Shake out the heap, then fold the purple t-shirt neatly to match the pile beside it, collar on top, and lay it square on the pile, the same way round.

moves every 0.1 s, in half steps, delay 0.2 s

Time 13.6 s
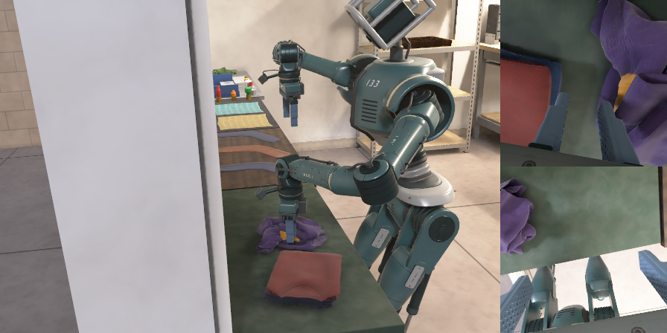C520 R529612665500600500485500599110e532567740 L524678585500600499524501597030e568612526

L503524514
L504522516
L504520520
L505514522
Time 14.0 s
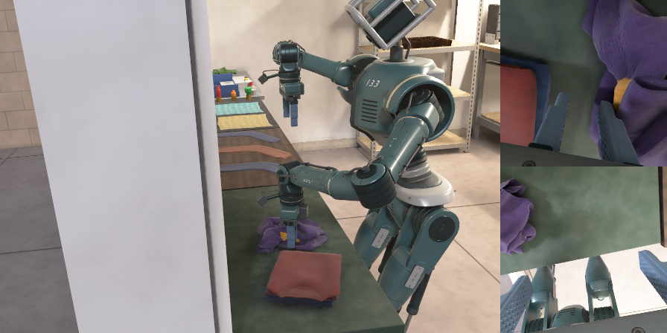C520 R529612665500600500485500599110e532567740 L525684588500600499524501597030e567615528

L504510520
L503506514
L502504508
hold
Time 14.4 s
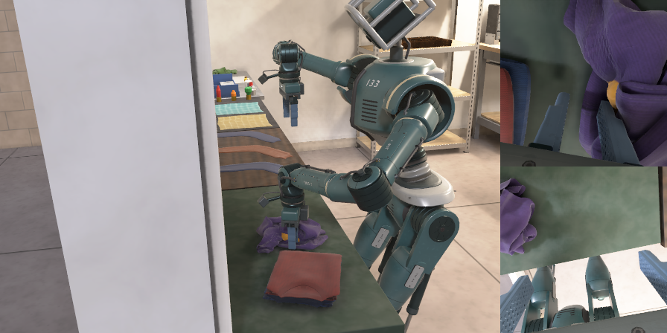C520 R529612665500600500485500599110e532567740 L526686591500600499524501597030e566618530

hold
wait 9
L500504500
L499510498502498499500
L501512497
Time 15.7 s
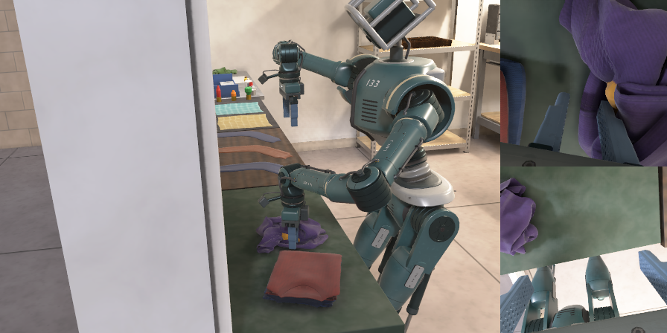C520 R529612665500600500485500599110e532567740 L526686592500600499524501597030e566618530

L501510497
L501510497
L499512498
hold
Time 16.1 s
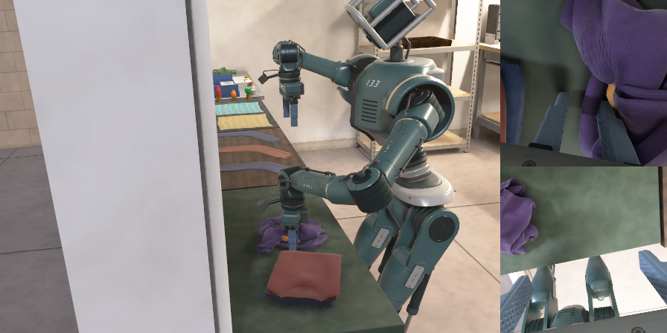C520 R529612665500600500485500599110e532567740 L526688591500600500523500597030e566619530

hold
hold
L502504499500500500500
hold
hold
